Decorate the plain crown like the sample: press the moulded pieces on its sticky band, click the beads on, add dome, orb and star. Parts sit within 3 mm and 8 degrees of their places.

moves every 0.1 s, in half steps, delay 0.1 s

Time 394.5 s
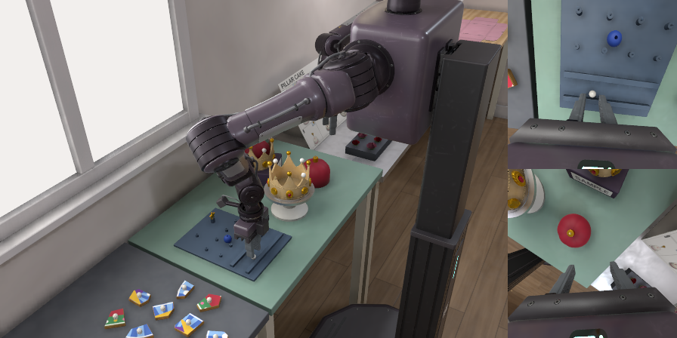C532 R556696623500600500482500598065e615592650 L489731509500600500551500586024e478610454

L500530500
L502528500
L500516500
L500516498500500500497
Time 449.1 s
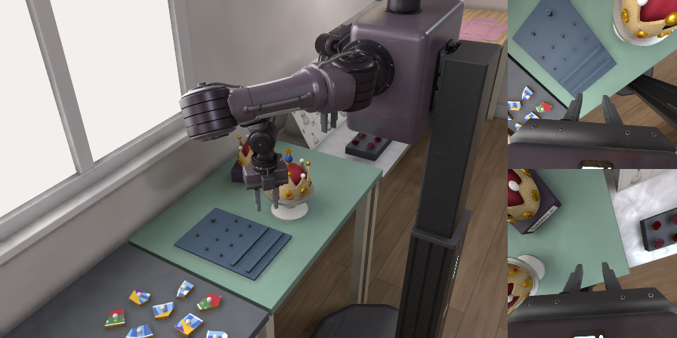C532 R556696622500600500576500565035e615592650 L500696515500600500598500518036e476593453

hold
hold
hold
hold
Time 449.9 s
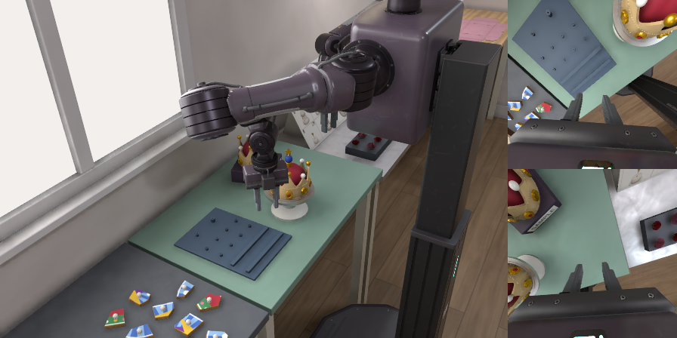C532 R556696622500600500576500565035e615592650 L500696515500600500598500518036e476593453

hold
hold
hold
hold
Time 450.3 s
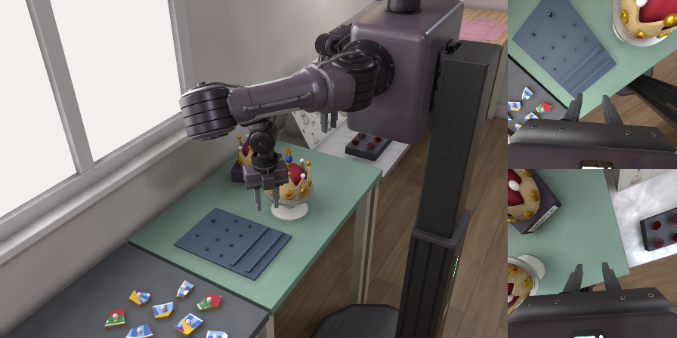C532 R556696622500600500576500565035e615592650 L500696515500600500598500518036e476593453

done
